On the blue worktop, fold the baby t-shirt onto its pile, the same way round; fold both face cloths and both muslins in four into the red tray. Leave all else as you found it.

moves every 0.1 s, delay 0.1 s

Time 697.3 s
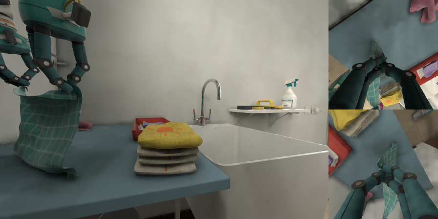C503 R448487308490596526460520410000t500498645i512507648m488497645e527445288 L391482336515598516537480591000t500500642i512498647m488504644e438422277 E497503

R508501518501500499500 L507501517501500500500e499512509
R505501513 L505501512e501509506
R502500506501500500500 L502500505501500499500e502506503
L500500501e500502501
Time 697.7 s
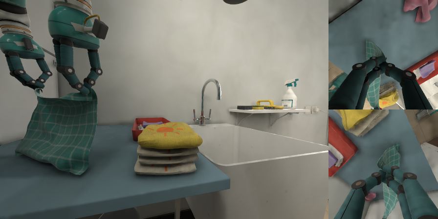C503 R451487315490596527460521411000t500498645i512507648m488497645e530446289 L394483343515597517537479591000t500500642i512498647m488504644e438427281 E497503

hold
hold
hold
hold
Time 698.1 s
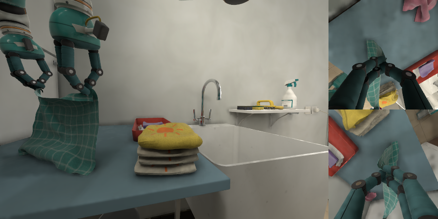C503 R451488315490596528460522411000t500498645i512507648m488497645e530446289 L394483343516597517537478590000t500500642i512498647m488504644e438428281 E497503

hold
hold
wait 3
R502499504 L502499504
R503499508 L503498508501500500500
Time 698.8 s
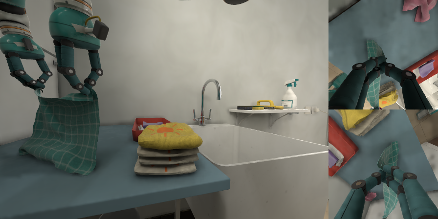C503 R451488315490596528460522411000t500498645i512507648m488497645e530446289 L394483343516597517537478590000t500500642i512498647m488504644e438428281 E497503

R505499513501500500500 L505498512e500510506
R506500515502500499500 L506499515502500500500
R507503516502500499500 L506503515502500499500
R506506514502501499500 L505506514502500499500
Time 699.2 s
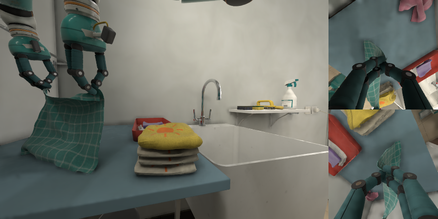C503 R453487320491595529460523411000t500498645i512507648m488497645e531446290 L396482348516597519537477590000t500500642i512498647m488504644e438431283 E497503

R504507511 L504508510
R503507508501500500500 L503507507
L501504504501500499500
R501501501 L500501501
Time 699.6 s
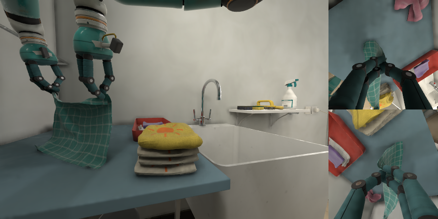C503 R455490325492595531460525412000t500498645i512507648m488497645e532448291 L398486353517597520537475590000t500500642i512498647m488504644e437434285 E497503

hold
hold
hold
hold
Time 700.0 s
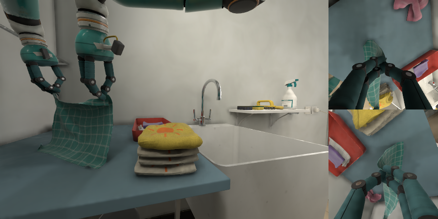C503 R455490326491595531460526412000t500498645i512507648m488497645e533448291 L398486353517596521536474590000t500500642i512498647m488504644e437434285 E497503

hold
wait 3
R502504504 L502504503
R505508508 L504508507
R507513513501500499500 L506513512501500500500e503514507
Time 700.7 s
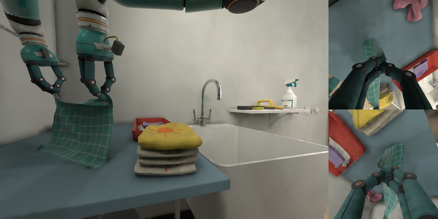C503 R456492327491595531460526412000t500498645i512507648m488497645e533449292 L398487354517596521536474590000t500500642i512498647m488504644e437435285 E497503

R508516515 L507516515
R509518516501500499500 L508519515501500500500
R508516515 L507517515502500500500
R507520515501500500500 L506520514
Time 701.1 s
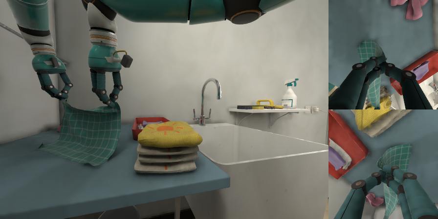C503 R459496332493594532460527412000t500498645i512507648m488497645e535452293 L401492359517596522536473589000t500500642i512498647m488504644e437440288 E497503

R507521516502500500500 L506522515501500499500e497522507
R505521514 L505523513502500499500
R504522510 L503523508
R502524505500500499500 L501523503
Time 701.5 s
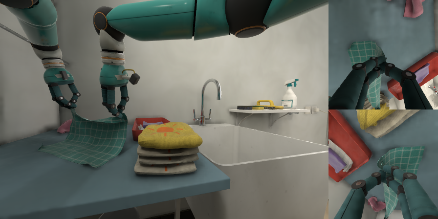C503 R462507339493594534460529413000t500498645i512508648m488497645e537459295 L404503365518595524536471589000t500500642i512498647m488504644e437450291 E497503

R500521500500500499500 L499521498500500500500
R497517493498500499500 L495515488499500500500
R494512487497500498500 L492511479498500501500
R493510485498501498500 L490509476e512493498
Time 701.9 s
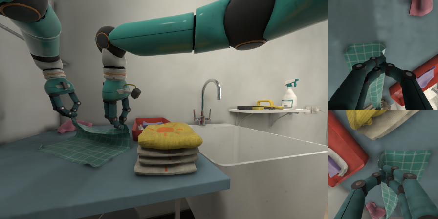C503 R462515339494594533461528413000t500498645i512507648m488497645e537462295 L403511363518595524536471589000t500500642i512498647m488504644e439452291 E497503

R494510485499501498500 L491510478
R496508488499500498500 L493509483
R497506492 L496508488
R498503496500500499500 L498504494
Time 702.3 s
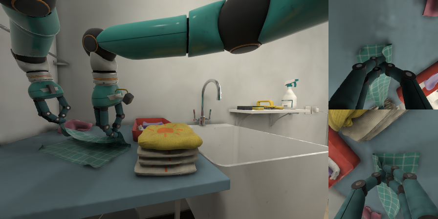C503 R459519333497595531461528412000t500498645i512507648m488497645e534464294 L399515354517596523536472589000t500500642i512498647m488504644e443450291 E497503

hold
hold
hold
hold
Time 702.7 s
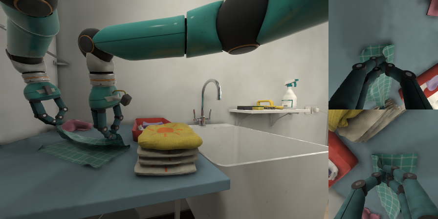C503 R459520332498595531461528412000t500498645i512507648m488497645e533465294 L399516353517596523536472589000t500500642i512498647m488504644e444450291 E497503

hold
hold
R499501497497500501500 L498503498499500500500
R498502495494500502500 L497506495
R498505493492500502500 L496510493498500501500
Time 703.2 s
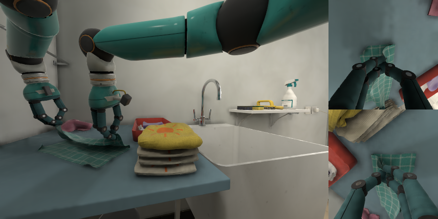C503 R458521331497596527461523411000t500498645i512507648m488497645e533465294 L398517352517596522536473589000t500500642i512498647m488504644e444451291 E497503

R498507491490499503500 L496512491497501501500
R497508491488499504500e501506501 L495514491497501501500
R497508493488499504500 L496515491497500501500
R497508493489499503500 L496516491496500501500
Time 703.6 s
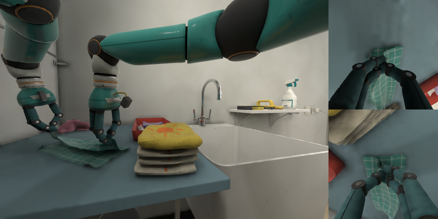C503 R457523327492599513461509408000t500498645i512507648m488497645e533467295 L396522349516597518537477590000t500500642i512498647m488504644e444453292 E497503

R498509494489500502500 L496516492496500502500e500506501
R499511496490500502500 L497516493496500502500
R499512498491499503500 L498516493496500501500
R500511499494500502500 L498513493497500501500
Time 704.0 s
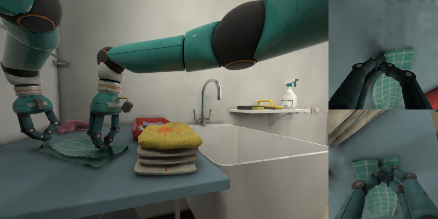C503 R456527324488599497462493408000t500498646i512507648m488497645e532472294 L395529345514598512537483591000t500500642i512498647m488504644e444456292 E497503

R500509500497500501500 L498509495498500501500
R500505500 L499504497
hold
R500501500
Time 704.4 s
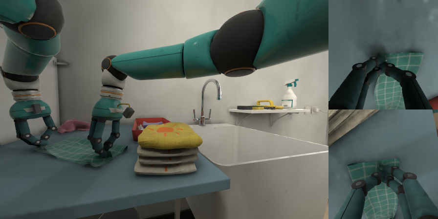C503 R456531324486599493462488408000t500498646i512507648m488497645e531475294 L394533343513599510538486592000t500500642i512498647m488504644e444459293 E497503

hold
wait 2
R500499499t500510494i500490495m500497497 L499499499t500483488i500519488m500512492
R499499498t500492499i500505498m500514501 L499498498t500503498i500499497m500492500
R498499497t500476500i500522499m500530502 L498498497t500524503i500477500m500473503
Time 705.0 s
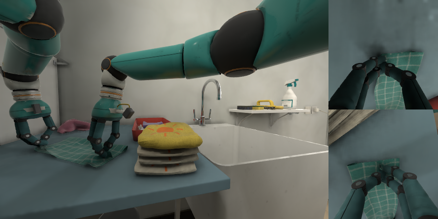C503 R456531324486599493462488408000t500498646i512507648m488497645e531475294 L394532343513599510538486592000t500500642i512498647m488504644e444459293 E497503

R498499496t500471501i500523500m500535502 L499499496t500531504i500471500m500468503
R499499497t500470501i500526500 L499499496t500530505i500472502
R499499497i500515500m500518500 L499499497t500522501i500480500m500476500
R499499497i500508500 L499499497t500511500i500490500m500487500
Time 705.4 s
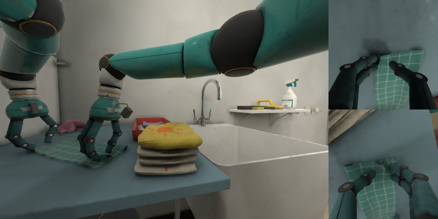C503 R456530323486599493462488408039t500472646i512528647m488527647e531475294 L393532341513599510537486592033t500526646i512474647m488477647e445458293 E497503

R499499497t500497500 L498499497
R499499497 L498499497
R498499497 L499499497
R498499497 L499499497
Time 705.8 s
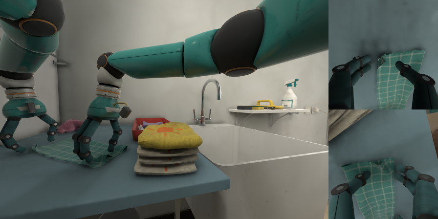C503 R455530321486599493462488408056t500463646i512536647m488536647e532475294 L392531340513599510538486592055t500537646i512465647m488464647e445458293 E497503

R499499496 L499499497
R499495497501500500500 L499495497
R499490498502500499500 L499490497
R500483498503500499500 L499483498
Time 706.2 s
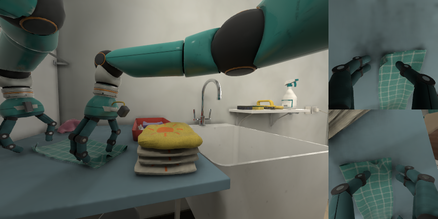C503 R454529320486599494462489408056t500463646i512536647m488536647e532474294 L392530339513599510538486592055t500537646i512465647m488464647e445457292 E497503

R500478499503500498500 L500478500e500486497
R500472500504501498500 L502472503e499482496
R499468499505501498500 L503469506501500500500
R500466500505500498500 L503466508
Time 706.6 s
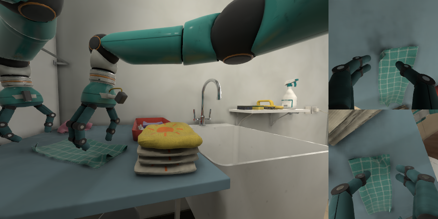C503 R454520320489599499461494408056t500463646i512536647m488536647e531468294 L392521339513599510538486592055t500537646i512465647m488464647e445451291 E497503

R500468501505500498500 L504468509501500499500
R500480501e498483497 L502480506
R500493501501500499500e499492498
hold
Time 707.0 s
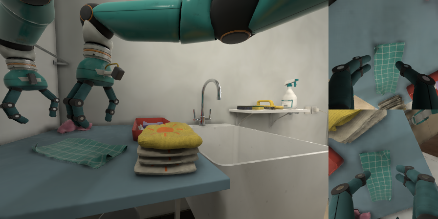C503 R454507320491599506461502408056t500463646i512536647m488536647e530459293 L393508342513598512537484591055t500537646i512465647m488464647e444446290 E497503

hold
R503499505500497500500t500499500i500501500m500501500 L505499502500499500500t500501500i500498500m500499500
R507499511500493500500 L510498503500497499500
R512499517499488500500 L517497504500495499500
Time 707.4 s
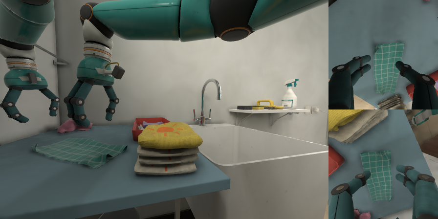C503 R455507321492600505464502407056t500463646i512536647m488536647e530460293 L395508343513598511536484592056t500537646i512464647m488464647e446446290 E497503

R515498522498485500500 L522497505499493499500t500501500
R517497523498483500500 L527497506499492498500e517496497
R518497522499483501500 L529496506499491498500
R518497521500483501500 L531495506499491498500
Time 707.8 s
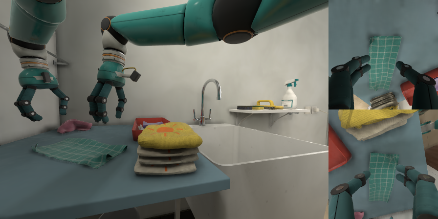C503 R462506330490600501486499401057t500462646i512537647m488536647e533460294 L405507345514598512526485595058t500538645i512463647m488464647e454445288 E497503

R518497521499484501500 L534497505499491497500
R517496520500485502500 L537496504499489497500
R517496518500486502500 L540496503498488497500e526497492
R516497516500487502500 L541496502497487498500e527497490
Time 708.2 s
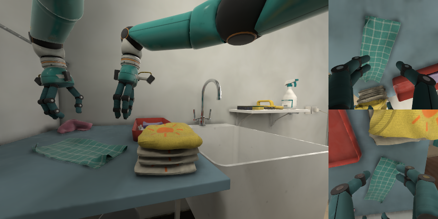C503 R470505339487599497510499401057t500462646i512537647m488536647e535460294 L420505346516598512510486599058t500538645i512463647m488464647e465445286 E497503

R514497514501488502500 L542496501498487498500e527498490
R513497512501490502500 L542497499498487497500e528499488
R512497510501491502500 L541496497497486497500
R510499509500492502500 L541499495497486498500
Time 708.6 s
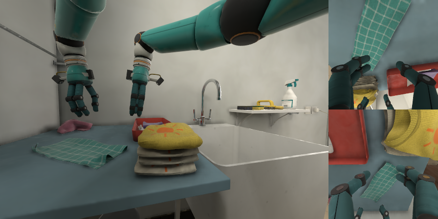C503 R476503345485599495527500404057t500462646i512537647m488536647e537460295 L438504346517598512490490599058t500538645i512463647m488464647e477445280 E497503

R508497509500492502500 L540497494497485498500
R506499507501492501500 L538500491497485498500e526502484
R505499506501493501500 L536501489497485498500e526502482
R503499504501494501500 L530501490497487499500e521503485
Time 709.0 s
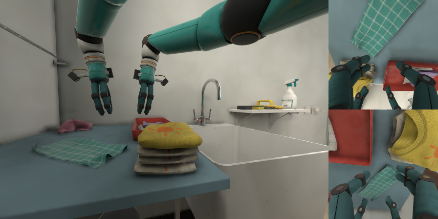C503 R479502348483598494537501407057t500462646i512537647m488536647e536460295 L453503343517598511470494595058t500538645i512463647m488464647e486446275 E497503

R502500503500496501500 L521502492497491499500e514504490
R500500502500498501500 L510500496499495499500e507500494
hold
L500500500
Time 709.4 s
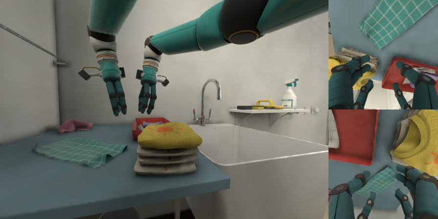C503 R480502349482598493543502410057t500462646i512537647m488536647e535460295 L463504339516598510457498590058t500538645i512463647m488463647e493446270 E497503

hold
hold
B501497504
B503493512
B506488521
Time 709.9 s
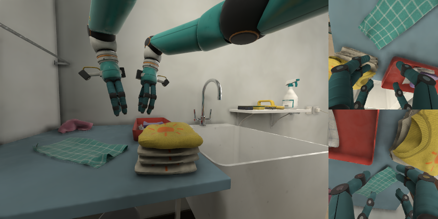C503 R480502349482598494543502410057t500462646i512537647m488536647e536460295 L463504339517598510457498590058t500538645i512463647m488463647e493446270 E497503

B509483529
R501500501 B511479537
B513475544
B515471550
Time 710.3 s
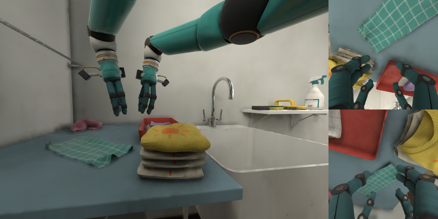C503 R480502349482598493543502410057t500462646i512537647m488536647e536460295 L463504339517598510457498590058t500538645i512463647m488463647e493446270 E497503

B516469554
B517467558
B519465561
B520464563
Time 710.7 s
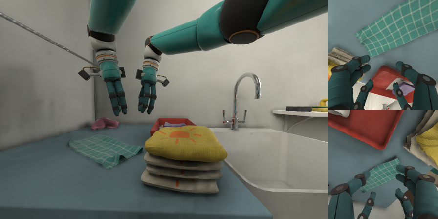C503 R480502349482598493543502410057t500462646i512537647m488537647e536460295 L463504339517598511457498590058t500538645i512463647m488463647e493446270 E497503

B520464564
B519465563
B518466561
B517468557
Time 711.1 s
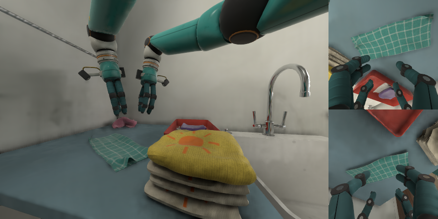C503 R480502349482598493543502410057t500462646i512537647m488537647e535460295 L463504339517598510457498590058t500538645i512463647m488463647e492446270 E497503

B516470553
B515472549
B513476542
B510480535
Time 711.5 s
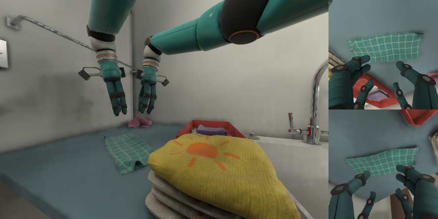C503 R480502349481598493543502410057t500462646i512537647m488536647e535460295 L463504339517598510457498590058t500538645i512463647m488463647e492446270 E497503

B507485527
B505489519
B503494511
hold
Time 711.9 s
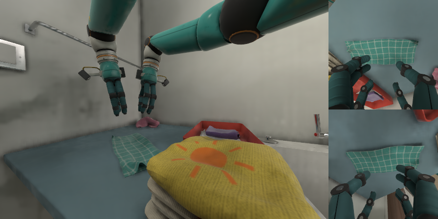C503 R480502349482598493543502410057t500462646i512537647m488537647e536460294 L463504339517598510457498590058t500538645i512463647m488463647e492446270 E497503

hold
hold
hold
hold
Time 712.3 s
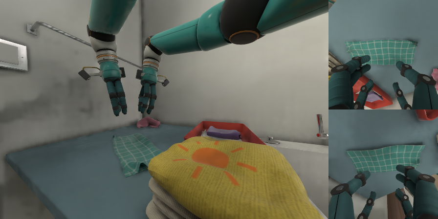C503 R480502349481598493543502410057t500462646i512537647m488536647e536460295 L463504339517598510457498590058t500538645i512463647m488463647e493446270 E497503

hold
hold
R500507500 L501506500
R501514500499499499500 L502514500499500499500
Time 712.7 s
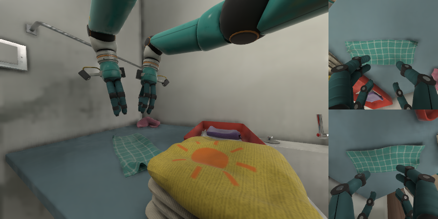C503 R480503349481598494543502410057t500462646i512537647m488537647e536460295 L463504339517598511457498590058t500538645i512463647m488463647e493447270 E497503

R502523500498499499500 L502523500498500499500
R502528500498499499500 L502528500498500499500
R502532500498499499500 L502532500497499499500
R501531501498499499500 L501531500497499499500e497512506
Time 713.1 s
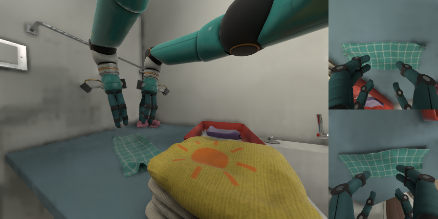C503 R481513349483598491544499410057t500462646i512537647m488537647e536465295 L464514339518598508456501590058t500538645i512463647m488463647e493451271 E497503

R500531500498500499500 L501531500498500499500e497510505
R499530500498500499500 L500530500
R500525500 L500525500
R500518500 L500518500499500499500
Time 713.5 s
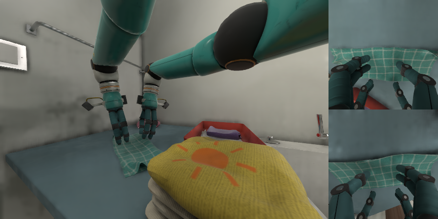C503 R481526349484598487545496411057t500462646i512537647m488537647e533472295 L464528339519598505456504590058t500538645i512463647m488463647e492456274 E497503

R500509501 L500509500
L500503500500500500500
hold
hold
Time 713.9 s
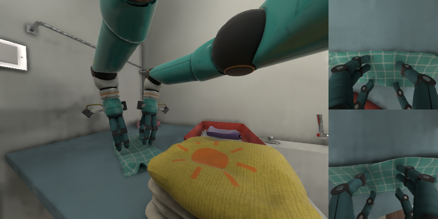C503 R481530349484598488545496411057t500462646i512537647m488537647e532474294 L464531339520598504456505590058t500538645i512463647m488463647e492459275 E497503

R501503500 L500503500
R501506500 L500506500
R501507500 L500506500
R500504500 L501505500
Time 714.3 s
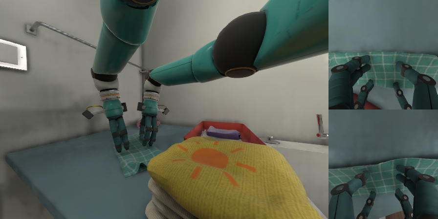C503 R481531349484598487545496411057t500462646i512537647m488537647e533475295 L464533339519598504456505590058t500538645i512463647m488463647e492460275 E497503

R500502500
R500501500 L500501500
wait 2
R500501500 L500501500
R500502500 L500502500
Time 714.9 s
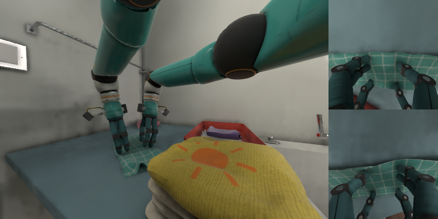C503 R481532349484598488544496411057t500462646i512537647m488537647e533476295 L464534339519598504456505590058t500538645i512463647m488463647e492460275 E497503

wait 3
R500501500 L500502500
R500502500 L500503500
Li500501500
Ri500501500
hold
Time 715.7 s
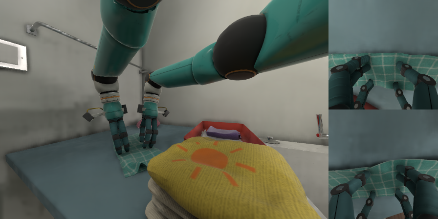C503 R481533349484598488545496411057t500462646i512536646m488537647e533476295 L464534339520598505456505590058t500538645i512463646m488463647e491461275 E497503

hold
R500503501
R500504501i500502500
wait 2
Rt500505500i500496500m500495500 Lt500495500i500505500m500505500
hold
Rm500495500 Lm500505500
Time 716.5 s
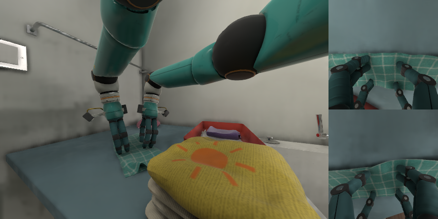C503 R481533349484598488544496411057t500463645i512537646m488536647e532476295 L464534339519598505456505590057t500538645i512463646m488464647e492461275 E497503

Rt500505500i500495501m500495500 Lt500495500i500505500m500505500
Rt500505500m500495500 Lt500495500m500505500
Rt500505500m500495500 Lt500495500i500505500m500505500
Rt500505500i500495500m500495500 Lt500495500m500506500
